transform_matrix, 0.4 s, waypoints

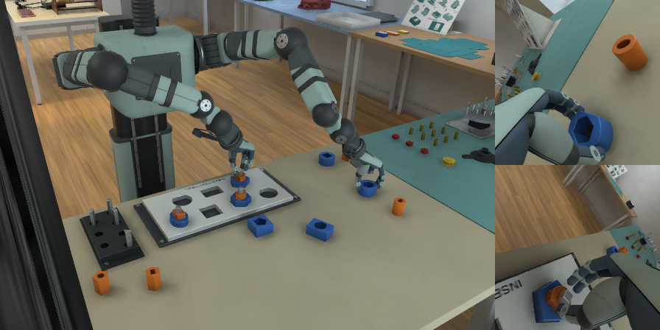R 372 139 69, -1 -1 -100, -34 94 0, 24, tips 12 21 105, 20 57 105, 6 57 105, -9 34 51. L 572 448 29, 0 0 -100, -25 -97 0, 47, tips 13 -10 105, 20 -70 105, 5 -70 105, -8 -34 53. Base. Camera 1344 -406 698, -75 44 -49, 50 87 1
right matrix: -0.939 -0.343 -0.011 0.372 -0.343 0.939 -0.005 0.139 0.012 -0.001 -1.000 0.069; gripper: 0.024; thumb: 0.012 0.021 0.105; index: 0.020 0.057 0.105; middle: 0.006 0.057 0.105; ring: -0.009 0.034 0.051
left matrix: 0.969 -0.246 -0.001 0.572 -0.246 -0.969 0.005 0.448 -0.002 -0.004 -1.000 0.029; gripper: 0.047; thumb: 0.013 -0.010 0.105; index: 0.020 -0.070 0.105; middle: 0.005 -0.070 0.105; ring: -0.008 -0.034 0.053
base: 0.000 0.000 0.000

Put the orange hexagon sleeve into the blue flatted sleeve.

right matrix: -0.960 -0.279 -0.012 0.402 -0.279 0.960 -0.001 0.097 0.012 0.003 -1.000 0.088; gripper: 0.044; thumb: 0.012 0.011 0.105; index: 0.020 0.068 0.105; middle: 0.006 0.067 0.105; ring: -0.009 0.034 0.055
left matrix: 0.874 -0.486 -0.010 0.565 -0.486 -0.874 0.005 0.431 -0.011 0.001 -1.000 0.085; gripper: 0.032; thumb: 0.015 -0.047 0.094; index: 0.018 -0.049 0.101; middle: 0.005 -0.049 0.100; ring: -0.008 -0.034 0.050
